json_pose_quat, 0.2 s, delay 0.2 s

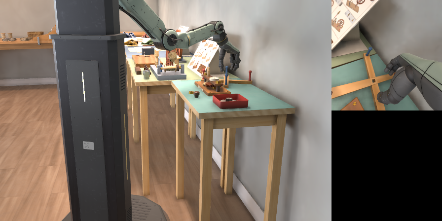R 687 -449 893, -2 1 -100, 73 -68 -2, 68, tips 19 12 149, 31 99 150, 8 100 150, -13 49 80. Base. Camera -1243 -601 1216, 92 25 -29, 26 -97 -1
{"arm": {"position": [0.687, -0.449, 0.893], "rotation": [0.008, -0.916, -0.400, 0.006], "gripper": 0.068, "thumb": [0.019, 0.012, 0.149], "index": [0.031, 0.099, 0.150], "middle": [0.008, 0.100, 0.150], "ring": [-0.013, 0.049, 0.080]}, "base": [0.000, 0.000, 0.000]}

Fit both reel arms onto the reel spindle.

{"arm": {"position": [0.706, -0.453, 0.875], "rotation": [0.000, -0.910, -0.415, 0.003]}}
